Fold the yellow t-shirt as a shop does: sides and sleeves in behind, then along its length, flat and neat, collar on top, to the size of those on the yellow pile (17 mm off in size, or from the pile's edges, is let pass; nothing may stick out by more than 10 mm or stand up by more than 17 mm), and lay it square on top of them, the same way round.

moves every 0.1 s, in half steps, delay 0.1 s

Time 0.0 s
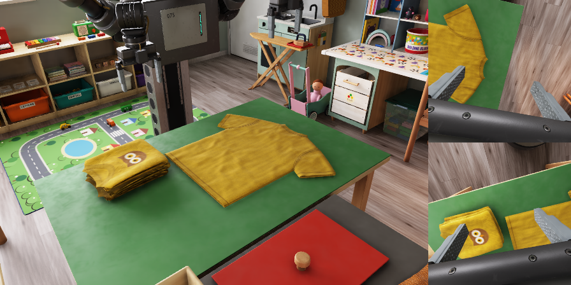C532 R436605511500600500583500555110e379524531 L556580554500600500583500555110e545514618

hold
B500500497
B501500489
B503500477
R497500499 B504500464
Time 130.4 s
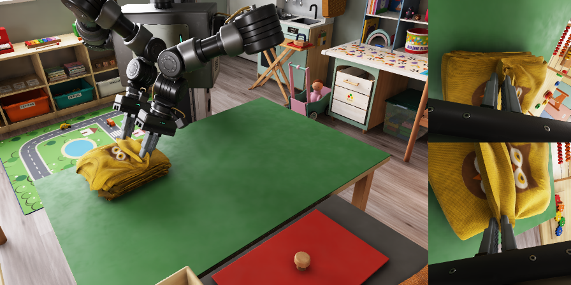C532 R421638484470583454432447449006e412533495 L442638458457585469432447449007e524552462

hold
hold
hold
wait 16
R501500502499498503500 L500500500500498500500
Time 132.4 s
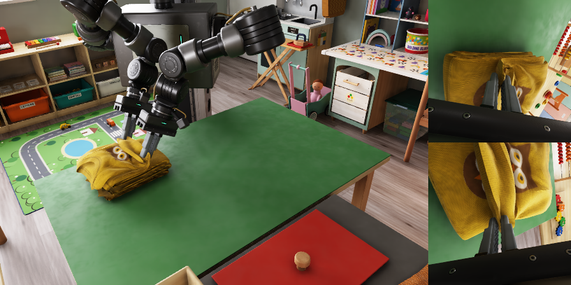C532 R422638485470583454432447449006e412534495 L442638458457584468432446449007e525553462

R504500502 L503500501500496500500
R505500504e505510497 L505500504
R506500506e498516492 L506500506
R506502506e499520489 L506500506
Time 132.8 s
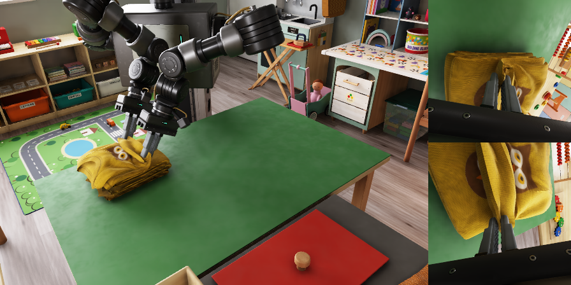C532 R423638485469583453433446448006e414535495 L443638459458584467433446448007e524552462

R507502505e499518491 L507502505
R508502507 L507502505
R508502507 L508502507
R508502507e505506497 L508500507
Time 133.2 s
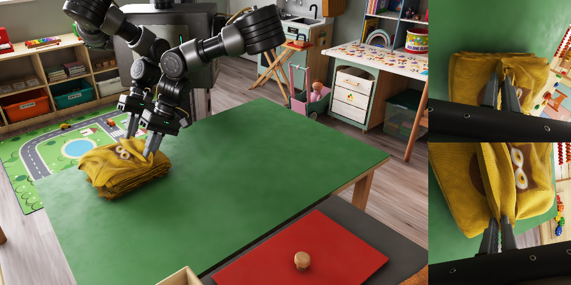C532 R424639486469583453433446448006e413538493 L444639460458584467433446448007e525553462

R508502507e503514494 L508502507501502497500
R508502507 L507502505
R507502505 L506502503
L505502504
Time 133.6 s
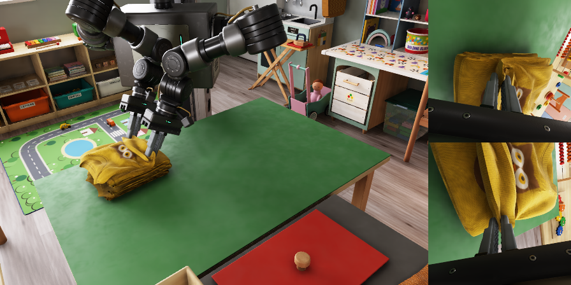C532 R425639487469583453433446448006e415540492 L445639461458585468432447448007e526552462

R502500503 L505500504
R501500502
hold
hold
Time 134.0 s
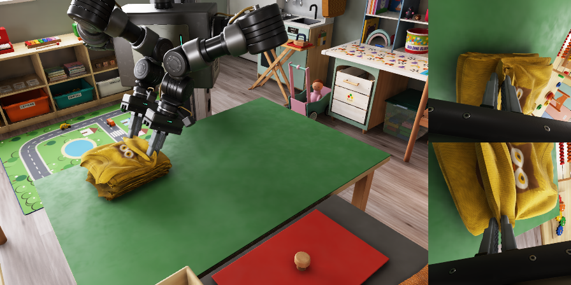C532 R426639488469583453433446448006e416540493 L446639461458585468432447449007e526552462

L500500500
R500500500499500498507 L499500498500500500507
R497498499 L496498498
R494496497500500500517 L495496496500500500517
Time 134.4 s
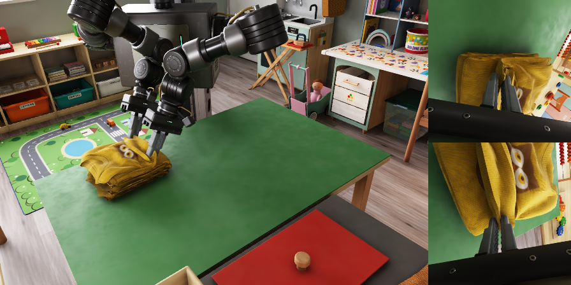C532 R426639488470583453433446449006e416540493 L446639461458585468432448448013e526552462

R493494495e492488502 L493494495
R492492493500502500510e492480507 L493494495500500500510
R492492493e494474510 L490492494
R492492493500500500510e494476510 L492492493500500500510
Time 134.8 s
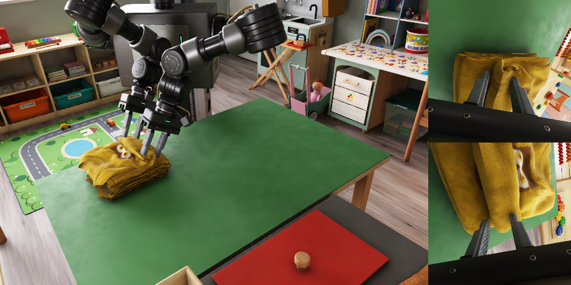C532 R425638487470583453433446449033e414538493 L445638460458585468432448448034e526552462

R492494493e496476509 L492492493
R493492495e496478509 L493494495
R495492499e497482506 L495492499
R497490499 L497490499
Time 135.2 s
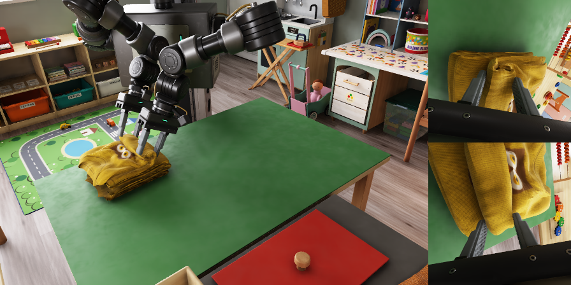C532 R423637485470583453433446449043e414534495 L443637459458585468432448448044e525551463

R500488500 L500486500
R500486500 L500486500
R500484500 L500486500
R500484500 L500486500
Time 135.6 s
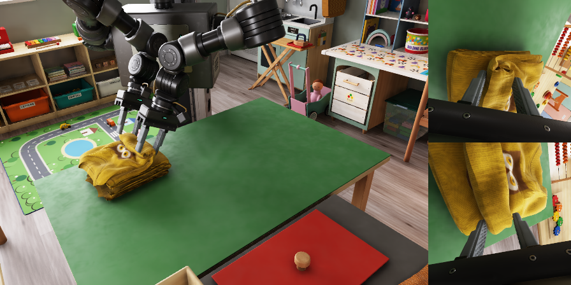C532 R423634485470583453433446449043e413531496 L443634459458585468432448448044e525549463

R500488500 L500488500
R500492500 L501492502
L500496500
hold
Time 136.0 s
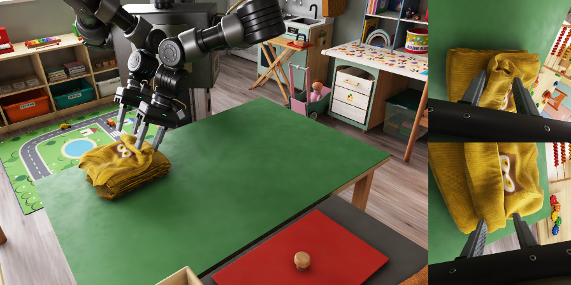C532 R423632485470583453433446449043e411529497 L443632459458585468432448448044e525547464

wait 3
R501496502e504492507 L499496503
R501492502e503480514 L501492502
R501486502502500499500e497476515 L502486503
R501482502 L501480502502500499500
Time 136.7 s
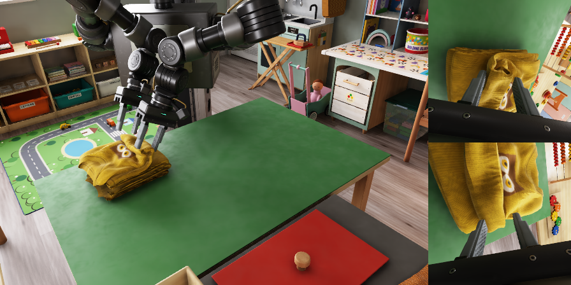C532 R423631485470583453433446449043e412527498 L443632459458585468432448448044e525547464

R499476498505498493500e462468510 L498476501506500494500
R498474497508498486500e434464506 L496474498511498487500
R493472492511498480500e407468503 L491474496513498483500
R490474490513498479470 L487474494512498481470
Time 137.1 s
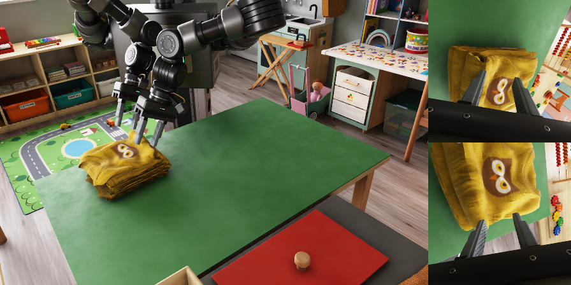C532 R423627485474586455431451447043e405522501 L443627459462588471431452446044e524542465

R484478484513498479500 L485478490514498480500
R483484482511498480500 L481482488515498482500
R479490480511498480500 L478488485515498482500
R479494480511496480500 L475494484513498483500
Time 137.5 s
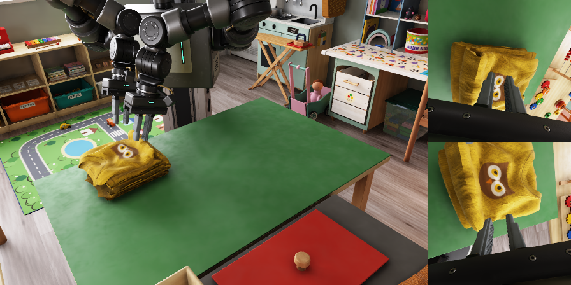C532 R420623483487592463426466442015e384519500 L440623457474594480426467441014e516536467

R476500479511496480500 L477500483513498483500
R477506481513498479500 L477504483513498483500
R479512480514498480500 L479512484515498482500
R483516482514498480500 L480518486515500482500
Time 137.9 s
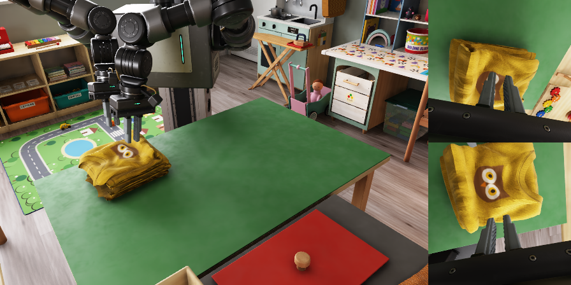C532 R416622478501595470423482438013e364524500 L436622454485598489424481438014e505536468

R485520486512498481500 L484520488513500483500
R487522489511498482500 L489522493512498484500
R492522493506498487500 L493520495507498489500e456510507
R495518496 L496520498e474508503
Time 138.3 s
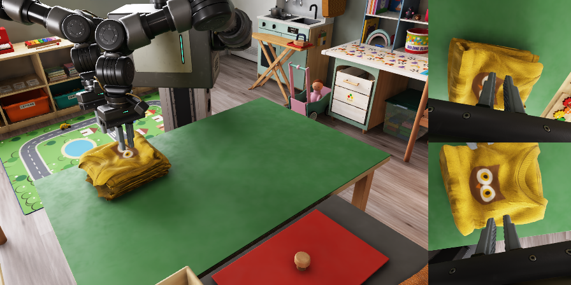C532 R413626475514597479423497436013e349533500 L432626452497600498423496436014e492538470

R501514497 L499516498
R502510499500500500500 L502512499500500500500
R502506499 L502506499
hold
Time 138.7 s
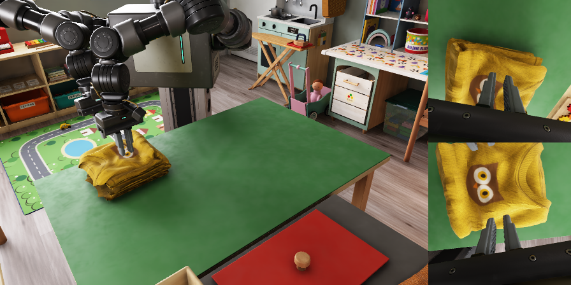C532 R412630475516597480423500436013e346536500 L432630451499600500423499436014e489540470

hold
hold
hold
R500502500 L500502500
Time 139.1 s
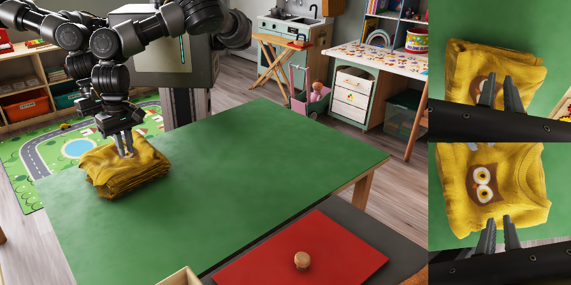C532 R412630475516597480423500436013e346537499 L432630451499600500423499436014e489540470

R498506501 L498506501
R498512501 L499512503
R501514502 L501514502
R501516502 L500516500
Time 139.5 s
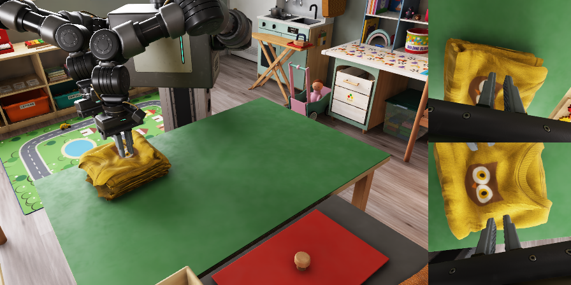C532 R412631475516597480423500436013e346537499 L432631452499600500423499436014e488541470

R500518500 L500518500
R500518500 L500520500
R500518500 L502520499
R502518499 L502520499
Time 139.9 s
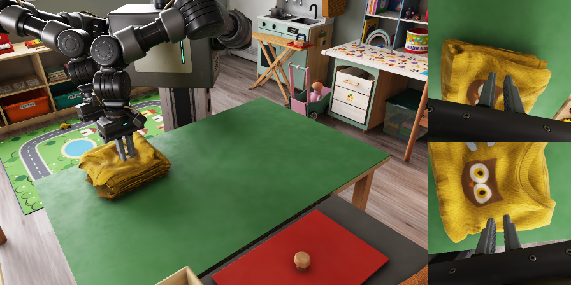C532 R412634475516597480423500436013e347540498 L432635452499600500423500436014e488543469

R502518499 L503520498
R502518499 L503520498499500498500
R500520500e501508495 L504518495
R500518500 L504516495
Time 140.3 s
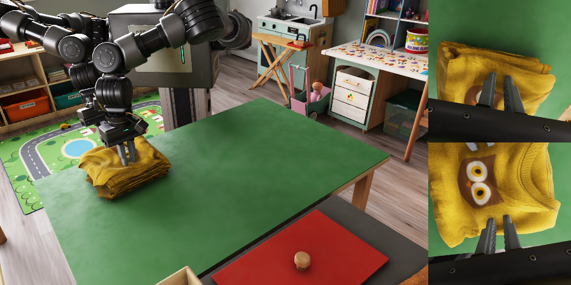C532 R412638475516597480423500436013e347543496 L432639451500600500423500436014e488546468

R502516499 L504514495
R504512500 L504512495
R502508499 L504508495
hold
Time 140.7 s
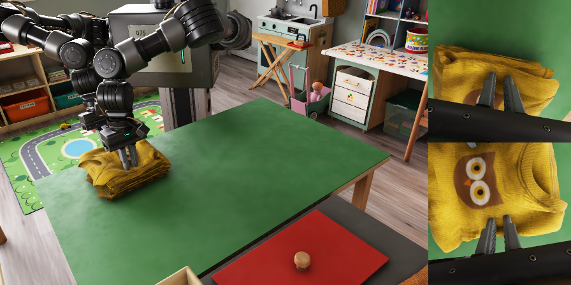C532 R413641474516597480423500436013e348545495 L433641450500600500423500436014e488548467

hold
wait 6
R500502500 L500502500
hold
R502504499 L500504500
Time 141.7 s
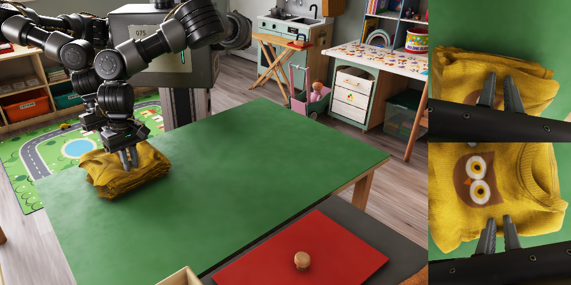C532 R413642474516597480423500436013e348545495 L433642450500600499423500436014e488548467

hold
R502504499 L502504499
L502502496
R500504500 L504502495
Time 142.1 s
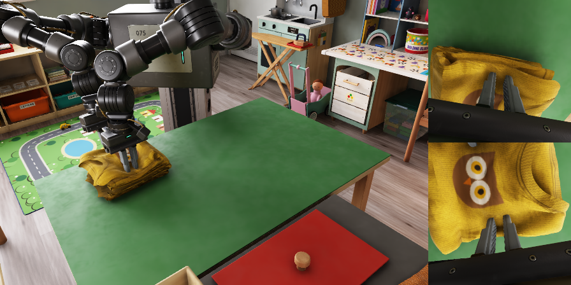C532 R413642474516597480423500436013e348546495 L433642450500600499423500436014e488549467

L504502495
R500504500
L502504496
L502504496
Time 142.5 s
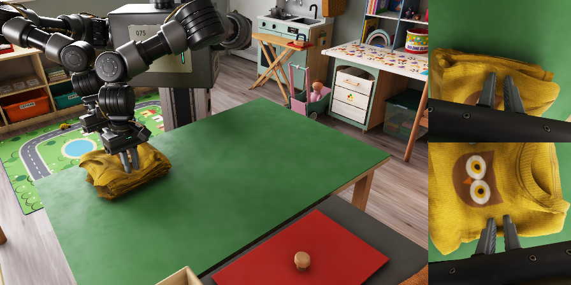C532 R413643474516597480423500436013e348546494 L434643449500600500423500436014e488549467

R500502500
hold
hold
hold
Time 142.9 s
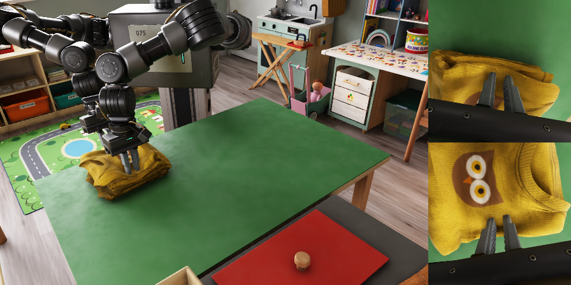C532 R413643474516597480423500436013e348546494 L434643449500600500423500436014e489549466

R500502500
L500502500
hold
R502502499
L502502499
hold
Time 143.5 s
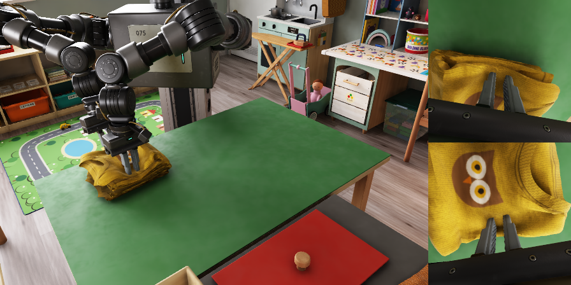C532 R413644474516597480423500436013e348547494 L434644449500600500423500436014e489549466

hold
R500502500 L500502500
hold
L500502500
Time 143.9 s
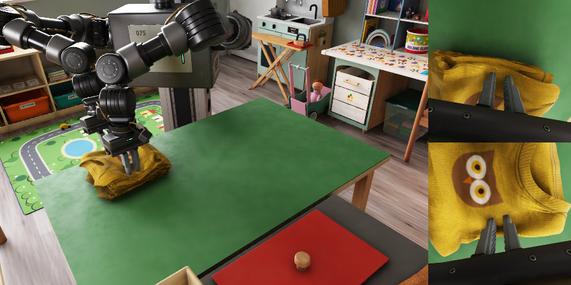C532 R413644474516597480423500436013e348547494 L434644449500600500423500436014e489550466

L500502500
R500502500
L500502500
R500502500 L500502500
R500502500
L500502500
R500504500502500496500 L500504500502500496500
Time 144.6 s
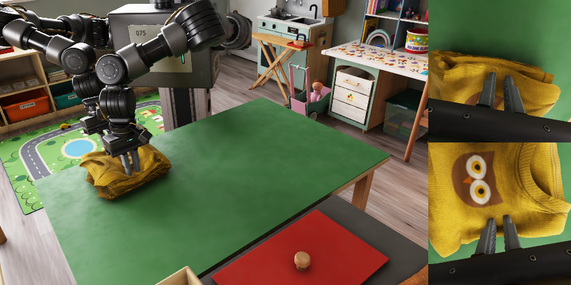C532 R413644474516597480423500436013e348547494 L434644449500600500423500436014e489550466

R502504499505500493500 L500506500508500493500
R499506498507500489500 L500506500510500490500
R500506500507500489500 L500506500510500490500
R500506500507500489500 L500506500507500489500
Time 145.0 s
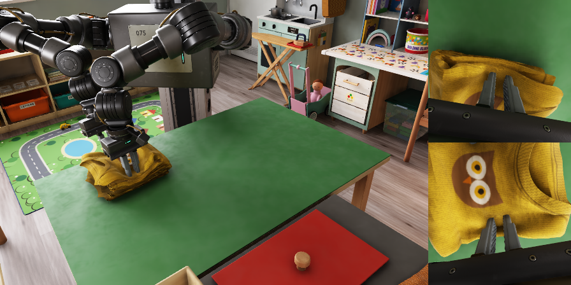C532 R413645474521596484423506436013e345549495 L434645449505600504423507436014e485551467

R500506500508500491500 L501506502508500491500
R503504501507500492500 L503504501505500493500
R505502504504500495507 L504502502502500496506
R507500505 L506500503
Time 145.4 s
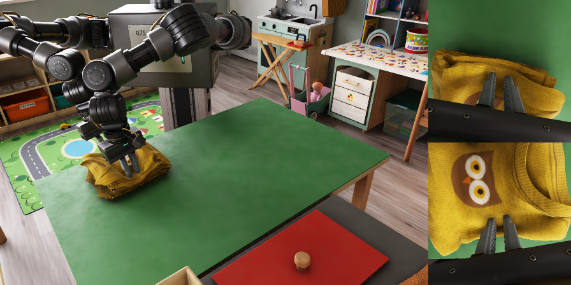C532 R413646474527595488424514437013e341553496 L434646449511599509424514436014e479553469

R507500505500500500507 L507500505500500500512
R507500505 L507500505
R505500504500500500506 L505500504500500500506
R505500504 L506500503
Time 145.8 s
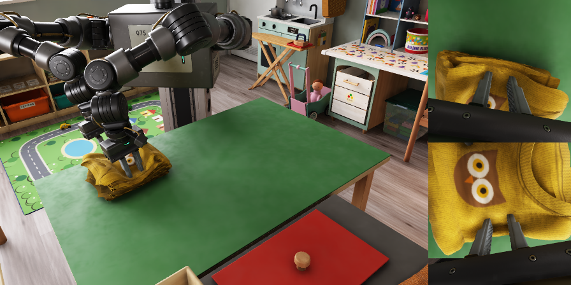C532 R415646475528595488424514437031e341553496 L436646450511599509424514437031e480552469

R507500505500500500507 L506500503500500500506
R507500505 L507500505
R507500505501500502506 L506502506500500500506
R505500504 L506502506
